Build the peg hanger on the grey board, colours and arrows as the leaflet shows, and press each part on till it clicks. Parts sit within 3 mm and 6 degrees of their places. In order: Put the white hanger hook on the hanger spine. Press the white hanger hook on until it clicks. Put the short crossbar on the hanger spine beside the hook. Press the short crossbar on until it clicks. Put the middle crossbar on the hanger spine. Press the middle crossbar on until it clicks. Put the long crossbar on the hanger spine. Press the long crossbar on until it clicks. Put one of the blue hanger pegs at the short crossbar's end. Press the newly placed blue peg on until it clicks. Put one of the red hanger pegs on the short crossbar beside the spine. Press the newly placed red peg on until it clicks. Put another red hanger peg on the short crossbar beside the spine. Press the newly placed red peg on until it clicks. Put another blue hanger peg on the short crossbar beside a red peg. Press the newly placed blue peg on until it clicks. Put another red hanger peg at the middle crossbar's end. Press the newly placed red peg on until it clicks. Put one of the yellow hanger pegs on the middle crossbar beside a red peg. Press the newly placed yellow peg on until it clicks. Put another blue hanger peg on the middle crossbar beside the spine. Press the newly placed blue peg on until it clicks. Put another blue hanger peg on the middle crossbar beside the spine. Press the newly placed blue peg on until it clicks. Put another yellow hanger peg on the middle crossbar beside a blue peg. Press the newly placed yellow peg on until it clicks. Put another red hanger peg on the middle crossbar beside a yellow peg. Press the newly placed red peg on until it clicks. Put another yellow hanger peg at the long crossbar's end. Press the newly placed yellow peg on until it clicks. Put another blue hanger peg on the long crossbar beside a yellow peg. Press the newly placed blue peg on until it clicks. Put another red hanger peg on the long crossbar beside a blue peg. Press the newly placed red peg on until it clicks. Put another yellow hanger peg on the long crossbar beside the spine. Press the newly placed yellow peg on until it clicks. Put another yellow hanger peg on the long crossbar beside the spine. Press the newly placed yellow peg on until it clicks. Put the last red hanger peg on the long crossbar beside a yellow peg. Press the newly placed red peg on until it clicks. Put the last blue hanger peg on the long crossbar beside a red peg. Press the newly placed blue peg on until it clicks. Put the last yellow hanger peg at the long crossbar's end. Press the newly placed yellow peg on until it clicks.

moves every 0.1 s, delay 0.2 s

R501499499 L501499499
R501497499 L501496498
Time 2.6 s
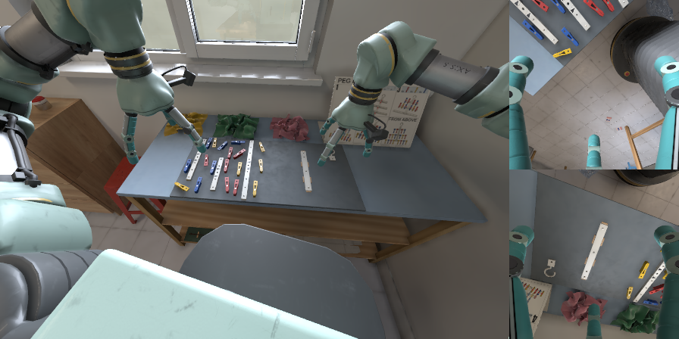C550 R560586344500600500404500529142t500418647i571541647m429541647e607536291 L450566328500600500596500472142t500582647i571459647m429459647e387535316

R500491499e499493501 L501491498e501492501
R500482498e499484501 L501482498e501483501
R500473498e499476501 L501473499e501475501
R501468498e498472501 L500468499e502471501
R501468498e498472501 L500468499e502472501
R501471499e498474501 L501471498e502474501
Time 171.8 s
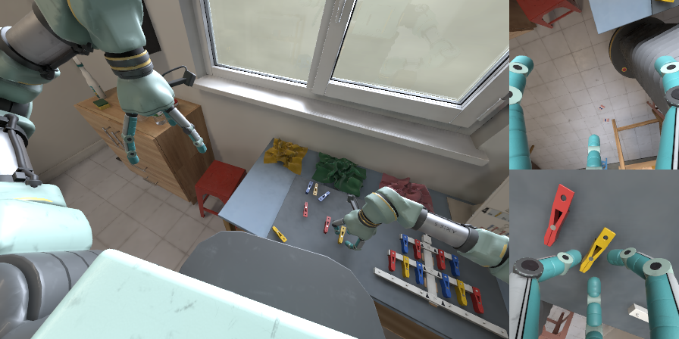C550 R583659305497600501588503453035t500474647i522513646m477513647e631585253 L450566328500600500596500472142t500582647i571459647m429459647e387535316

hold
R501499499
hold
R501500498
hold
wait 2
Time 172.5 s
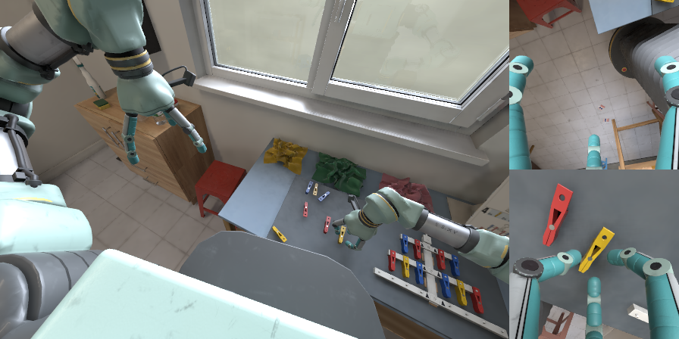C550 R584659305497600501588504453036t500474647i522513646m477513647e631585253 L450566328500600500596500472142t500582647i571459647m429459647e387535316

R500505499500501500500t500504500i497498500m504498500
R500511500500502500500t500505500i491495500
R500514499t500505500m505497500
R500510500t500505500i496498500m505497500
R500505499t500505500i497498500m505497500
Rt500502499i498498499m502499499
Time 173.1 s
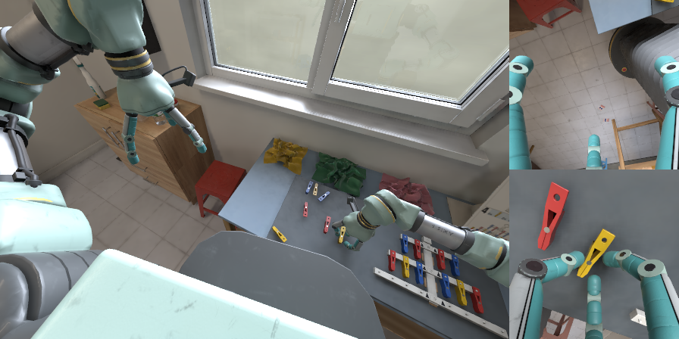C550 R584663305497600501587503451025t500479647i516510647m481511647e630587253 L450566328500600500596500472142t500582647i571459647m429459647e387535316

Rt500504498i493496497m505497497
Rt500507497i490494495m509494495
R500497499t500508496i490494494m509494495
R500494499t500509496i494494496m506495497
R500489499i495494497m505495497
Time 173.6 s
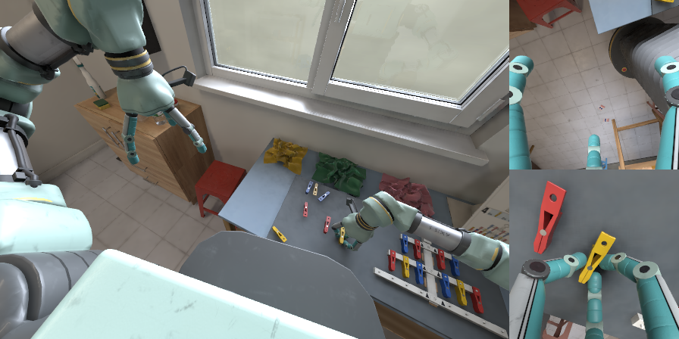C550 R584664305497600501587504451015t500481646i511508645m487509645e630588253 L450566328500600500596500472142t500582647i571459647m429459647e387535316

R501484498i497494498m503496498
R511479490
R524478480
R541484465
R551492456500500501500
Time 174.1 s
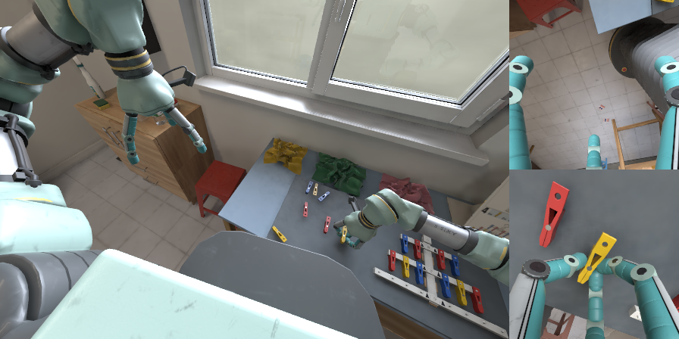C550 R584659304497600502587504451010t500482646i507507644m492507643e632585252 L450566328500600500596500472142t500582647i571459647m429459647e387535316

R558497449
R560499449501500501500i498493498m502495499
R560499449501500501500
R560499449
R560498449500500501500
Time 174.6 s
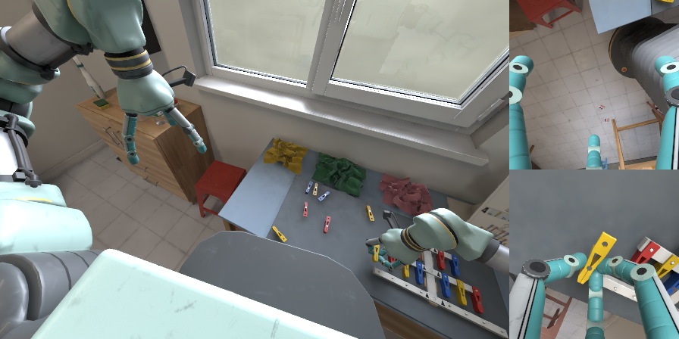C550 R606656286496600502587505451010t500482646i507507644m491507643e641574227 L450566328500600500596500472142t500582647i571459647m429459647e387535316

R559498449500500501500
R559499449
R559499449501500501500i498493497m501494498
R560499449
R560499450
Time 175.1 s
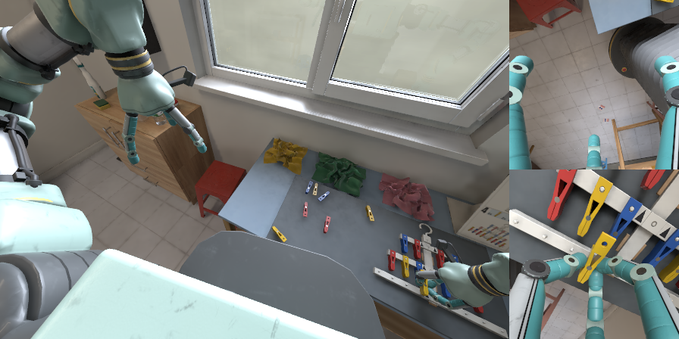C550 R633656264494600503587506451010t500482646i507507644m492507644e642559203 L450566328500600500596500472142t500582647i571459647m429459647e387535316

R559501449
R557505450
R550509457501500500500
R539512466i499492498
R523509480
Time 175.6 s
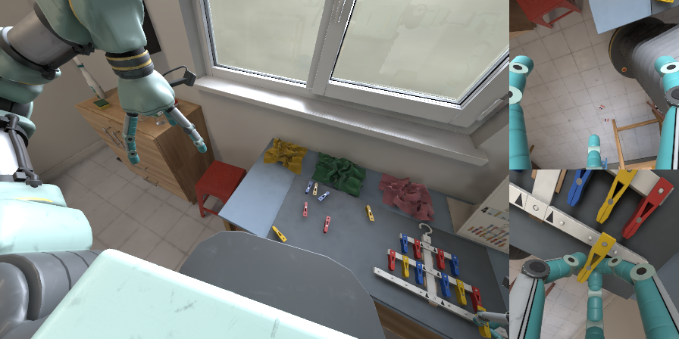C550 R660657241493600504587508451010t500481646i507507643m491507644e640550193 L450566328500600500596500472142t500582647i571459647m429459647e387535316

R509504491500499500500
hold
hold
hold
hold
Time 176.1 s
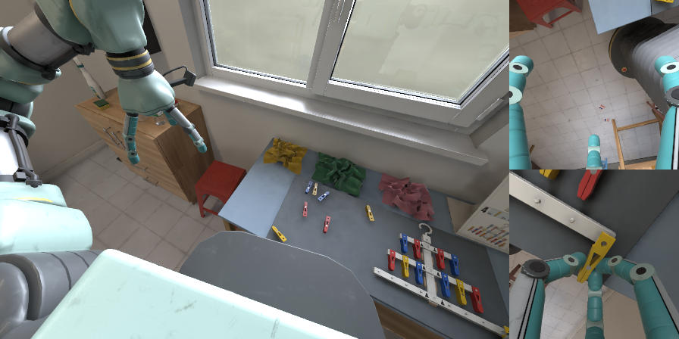C550 R670660232492600504587509452010t500481646i507507644m491506644e640551194 L450566329500600500596500472142t500582647i571459647m429459647e386535317

hold
hold
R498499500
Rt500510496i500492498m500495499
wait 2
R499502499499500501500
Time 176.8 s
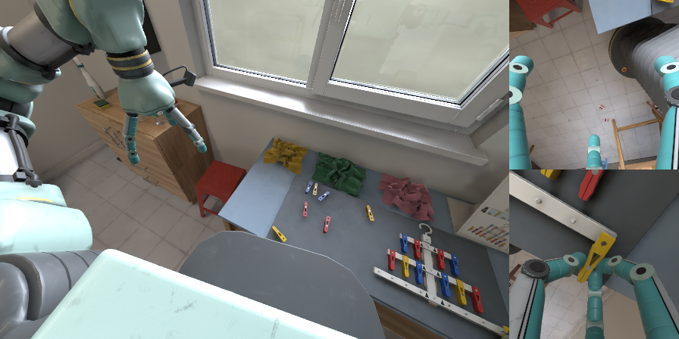C550 R670660232493600504587509452010t500481646i507506644m491506644e640551194 L450566328500600500596500472142t500582647i571459647m429459647e387535316

R500506499
R500509499
R500507499
R499504500
hold
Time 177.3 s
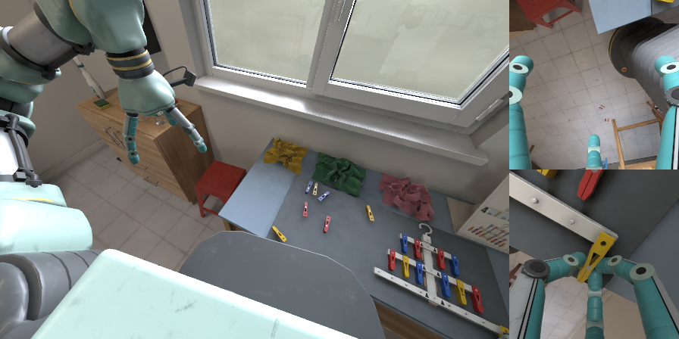C550 R670663232491600503587509452010t500481647i507506644m491506644e640553195 L450566328500600500596500472142t500582647i571459647m429459647e387535317

hold
hold
R499499499t500508497i499496499m500496499
R499499498t500503499i500498500m500499500
R498498497t500499500i501500500m499500500
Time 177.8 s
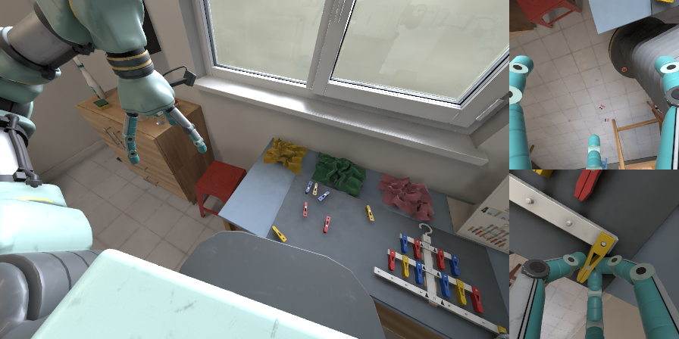C550 R670664232492600503587509452010t500481647i507506644m491506644e640554196 L450566328500600500596500472142t500582647i571459647m429459647e387535317

R498494496t500498500i502501500m498501500
R498485497t500497500i503502500m496502500
R501477499499500498500t500496499i504502500m495502500
R509479506494500489500t500492500i513506502m489505502
R518488510490500481500t500495500i513505502m489505502
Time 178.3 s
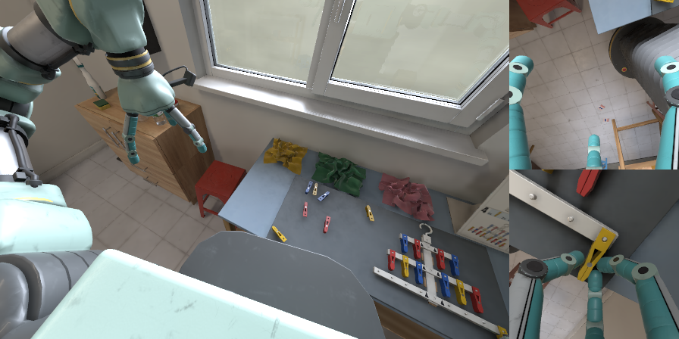C550 R670661231492600503587509452016t500477647i509508644m489508644e640553195 L450566328500600500596500472142t500582647i571459647m429459647e386535316

R519497512490500480500i511504502
R515502509494500486500i506502501m495503501
R507507504497500492500
R502511501m498501501
R499513499
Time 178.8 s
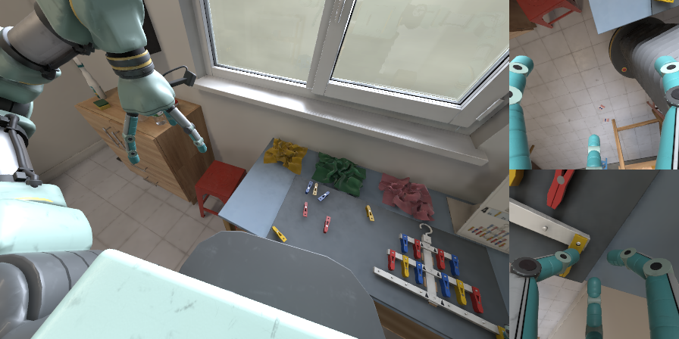C550 R677658235513599492586484452038t500472647i523513646m477513646e640552196 L450566328500600500596500472142t500582647i571459647m429459647e387535316

R500516498
R501515497
R503514497499500500500t500495503
Rt500493504
R504512496t500491505
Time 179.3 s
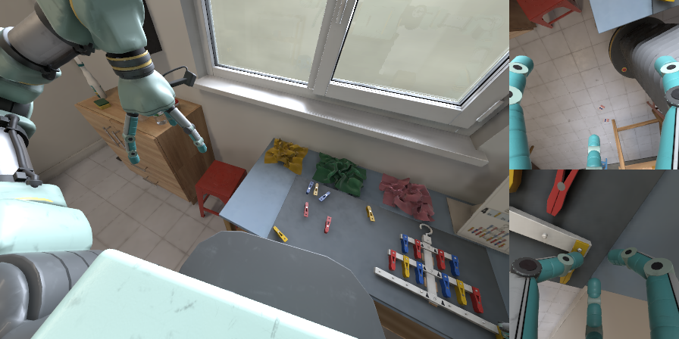C550 R678660236515599492586483452035t500478643i523514646m476514647e643554197 L450566329501600500596499472142t500582647i571459647m429459647e389535316

Rt500490506
R504510496t500494505i499499500m501499500
R503502496t500496503i496498499m505497499
R502493498498502498500t500501500i491495497m510494496
R494486508499510499500t500504499i488493496m512493495
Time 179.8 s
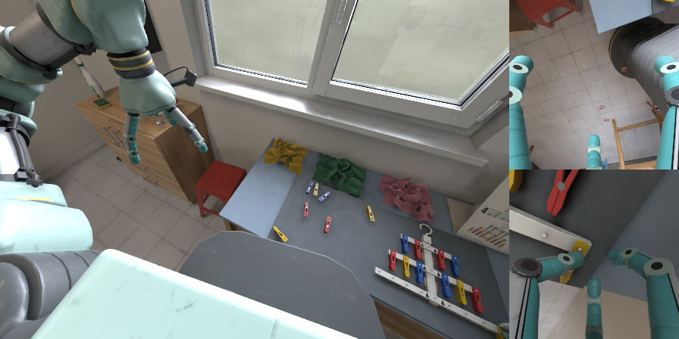C550 R678660236514599493586485452035t500477644i523513646m476514647e643554197 L450566329500600500596500472142t500582647i571459647m429459647e389535317

R481480522500520500500t500498501i503501501m497502501
R465483539501533501500m493504503
R455489551501543501500
R450496558502550501500
R450498559503552501500e505526536
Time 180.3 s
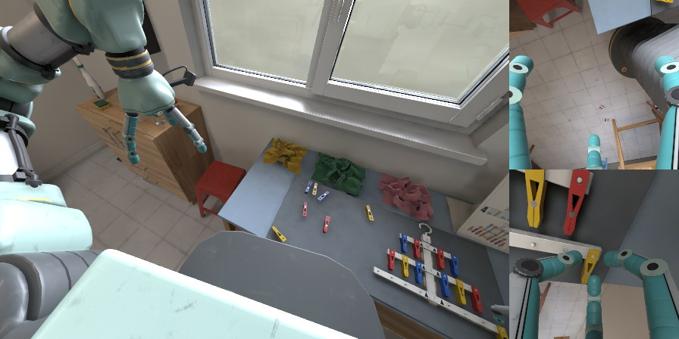C550 R669655245511599489570485430032t500475646i521511646m479512646e641554198 L450565328500600500596500472142t500582647i571459647m429459647e386535317

R450499558503552501500
R450498558503552501500
R449499558503552500500
R449499558503552500500
R449499558503552499500
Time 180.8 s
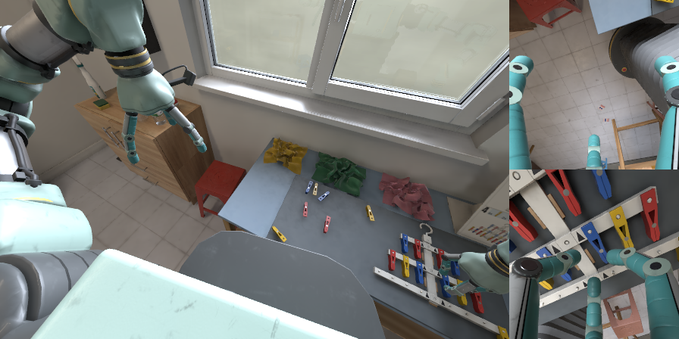C550 R647654271500599489499489401036t500474646i523512646m478513647e642564212 L450565328500600500596500472142t500582647i571459647m429459647e387535316

R449498558503552499500
R449499558503552498500
R449499558502552498500
R449499558502552497500
R449498559502552497500
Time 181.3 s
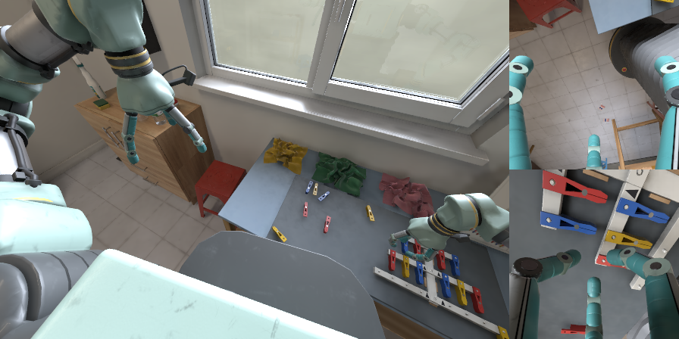C550 R625654297495600496428494431036t500474646i523512646m478513647e640576231 L450565328500600500596500472142t500582647i571459647m429459647e387535316

R449498558501552497500
R449498558501552497500
R449499558500552497500e459517563
R448499558500552497500e456505566
R449501558499552497500e453493568
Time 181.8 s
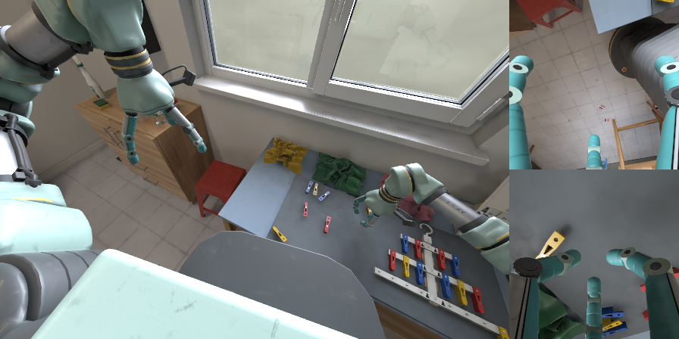C550 R602654324498600500400498504036t500474646i523512646m478513647e629588255 L450565328500600500596500472142t500582647i571459647m429459647e387535316

R450504557499550497500e447491566
R457509549499544497500e447493556
R467512538499534498500e451499542
R482510521500521499500e468501525
R492504509e484503510
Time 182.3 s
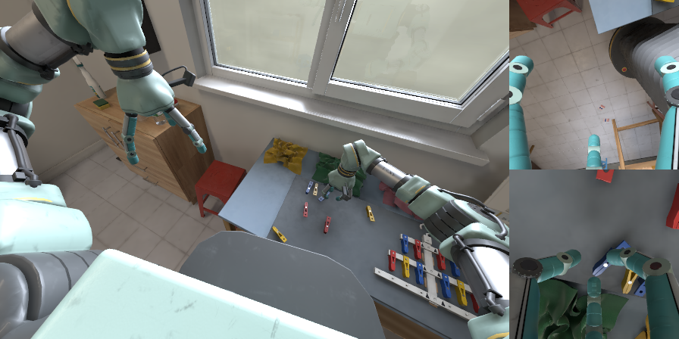C550 R581657349502600497430504571036t500474646i523512646m478513647e608587283 L450566328500600500596500472142t500582647i571459647m429459647e387535315

R499500500e495502502
hold
R501499498
R501500499t500504500i497499500m504498500
R501506498t500510500i491496500m505497500
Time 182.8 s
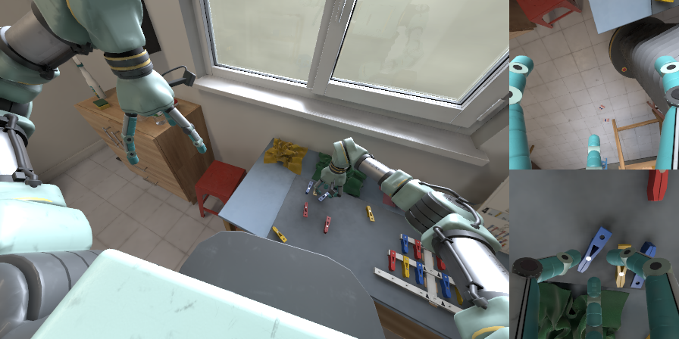C550 R578659353502600497439504580036t500474646i523512646m478513647e600588289 L450566328500600500596500472142t500582647i571459647m429459647e387535316

R501512498
R501513497t500505500i496498500m505497500
R501510498t500501500i497498500m505497500
Rt500502499i497498498m504498498
Rt500505498i494496497m505497497
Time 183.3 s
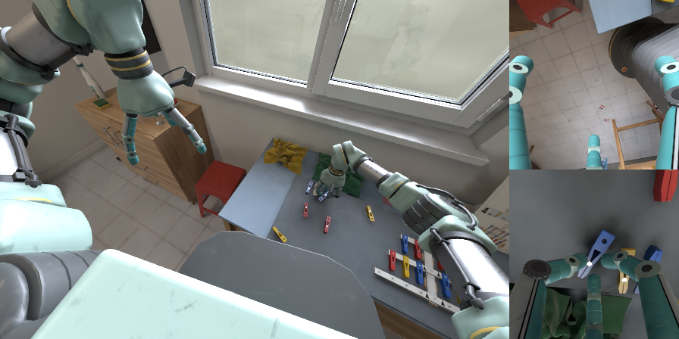C550 R578662353502600497439504579020t500483646i515509646m483510647e600589289 L450566328500600500596500472142t500582647i571459647m429459647e387535316

Rt500507497m505497496
Rt500509497i494495497m505496497
R501497499t500510496i494494496m505495497
R501494499t500510496i493494496
R501489499i494493496m504494497
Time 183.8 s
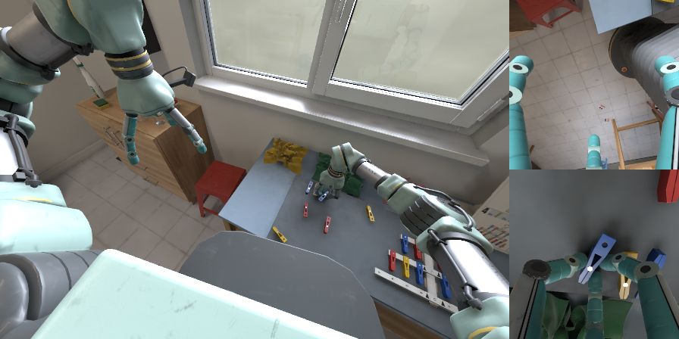C550 R578664353502600497439504579015t500483646i512509645m488509645e599590288 L450566328500600500596500472142t500582647i571459647m429459647e387535316

R502483497500498500500
R508479487500490500500i497493498
R517477475500480500500t500509496i495494497m506495497
R528484459500466500500
R537491448500456500500
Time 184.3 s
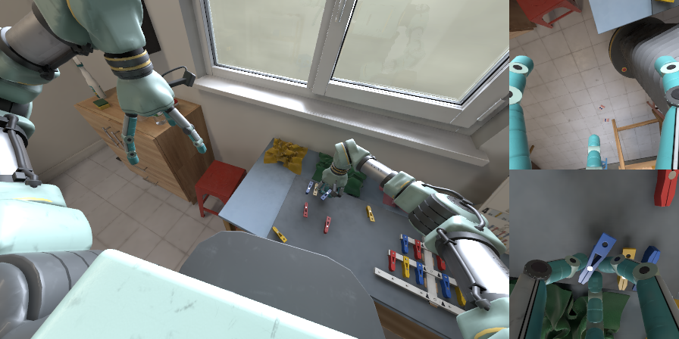C550 R580658350502600497434504575013t500483646i510508644m488509644e602588288 L450566328500600500596500472142t500582647i571459647m429459647e387535315

R541498442499450499500
R542499441499449499500m502495498
R542499441499449499500
R542498440499449500500
R542498440500449500500
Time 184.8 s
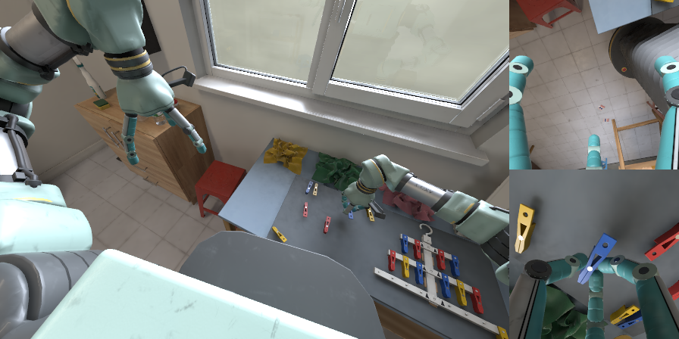C550 R596656328505600500401505516012t500483646i509509644m491508644e623582270 L450566328500600500596500472142t500582647i571459647m429459647e387535316

R541499440500449500500
R541499440500448499500i496492496m501495498
R541499441500448499500
R542498441500448500500
R542499441500449500500
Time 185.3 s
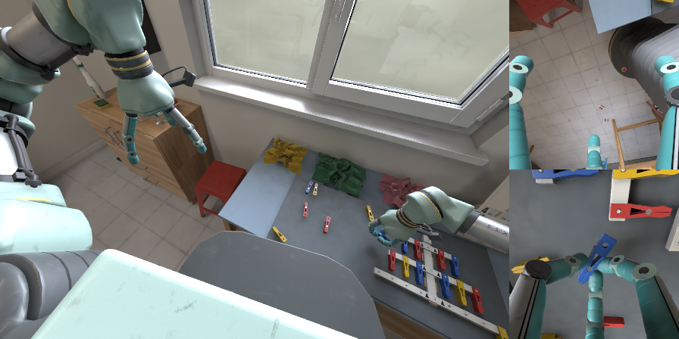C550 R614656302505600504420506441012t500483646i509509644m490508644e639573243 L450566328500600500596500472142t500582647i571459647m429459647e387535316

R542499440500449500500
R542499441501449500500
R541499442501449500500
R540499443501450500500
R539499444501451500500i497492497m501494499
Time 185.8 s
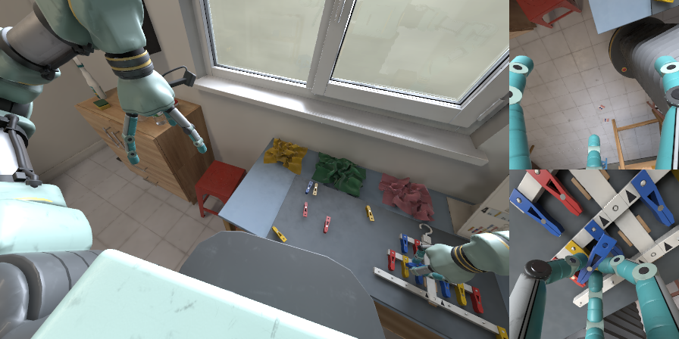C550 R633656276500600506486506401012t500483646i509508644m490508643e643562214 L450566328500600500596500472142t500582647i571459647m429459647e387535316

R539498445501452500500
R538500447501452500500
R537502448501453500500
R534507452501457500500e495494484
R529511458501463500500e497500491
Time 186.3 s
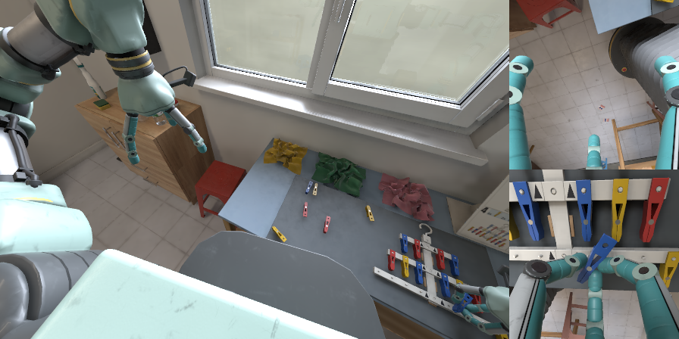C550 R651656251495600506557508418012t500482646i509508644m490508644e640554195 L450566328500600500596500472142t500582647i571459647m429459647e387535316

R521512469500472500500
R512507482500483500500
Ri498491497m501495499
hold
hold
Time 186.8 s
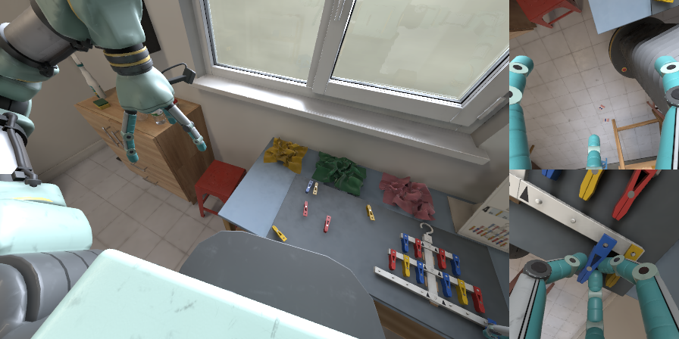C550 R661659237492600504587509451012t500482646i509508644m490508644e639551191 L450564329500600500596500472142t500582647i571459647m429459647e387534317

R498499501499499500500
R498500502498497500500
R499503502
R500505501
R500506500m499495499
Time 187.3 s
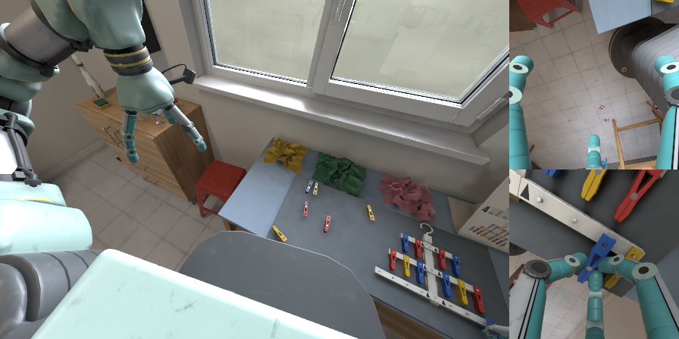C550 R661660237492600503588508453012t500482647i509508644m490507644e639552192 L450564328500600500596500472142t500582647i571459647m429459647e387534317

R499505500
R499503500
hold
R499499499
hold
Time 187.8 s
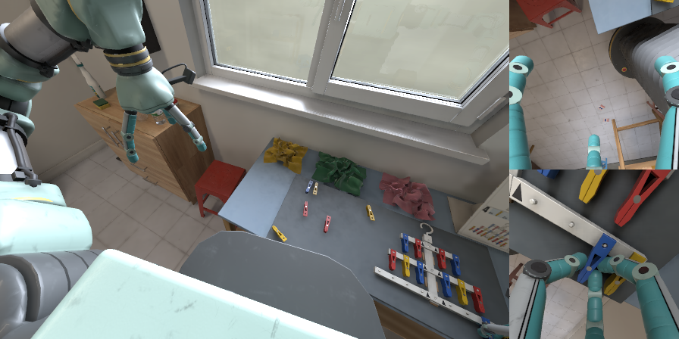C550 R661662238492600502588508454012t500482647i509508644m490507644e640553194 L450564328500600500596500472142t500582647i571459647m429459647e387534316

hold
R499499499t500505498i499496499m500498500
R498499498t500501500i499500500m500500501
R498498497t500499500i501501500m499501500
R497495497t500497500i503501500m497501500
R498485497500500499500t500496500i504501500m496502500
R501478499499500497500t500492500i510504501m491504501
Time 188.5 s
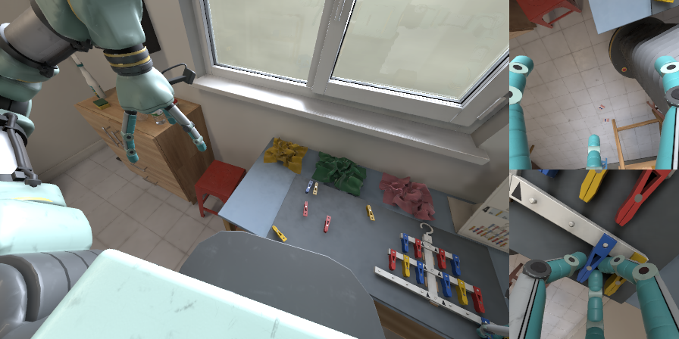C550 R661662237492600502588508454014t500481647i509509644m490508645e640553194 L450564328500600500596500472142t500582647i571459647m429459647e387534316

R511479505495500489500i511504501m490505501
R519489510491500482500i510504502m491504502
R519498511491500481500
R515503508494500486500i504501501m497501501
R507507504
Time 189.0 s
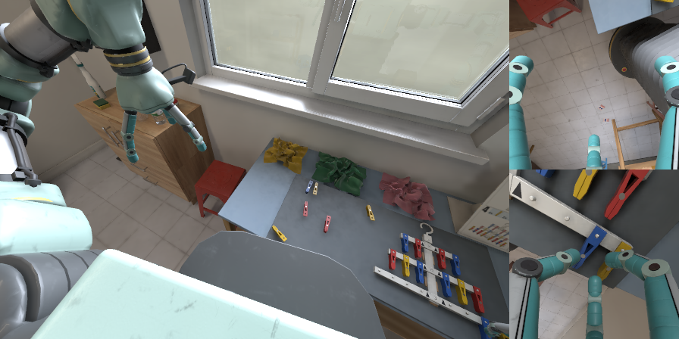C550 R664656238503600497589496454034t500472647i520513645m479513646e639551192 L450564329500600500596500472142t500582647i571459647m429459647e387534317

R502511500499500497500m499500500
R499513498m499500500
R500516498t500499500
Rt500497501
R503513497t500494503
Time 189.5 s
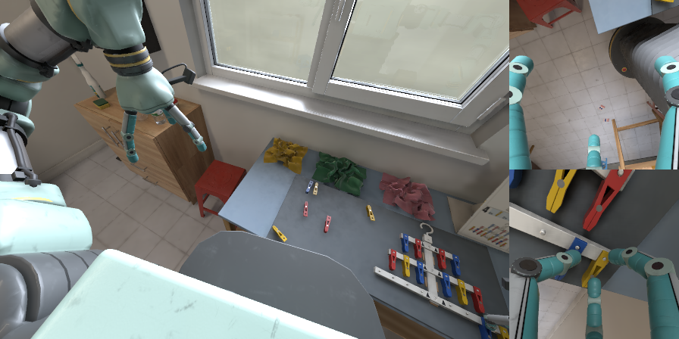C550 R669658240515599492587483454037t500474646i524514646m477514647e641554196 L450565328500600500596500472142t500582647i571459647m429459647e388534316

Rt500492505
Rt500490505
Rt500488506
R504510496t500493505i498499500m501499500
R504501496t500495503i496498499m504497498
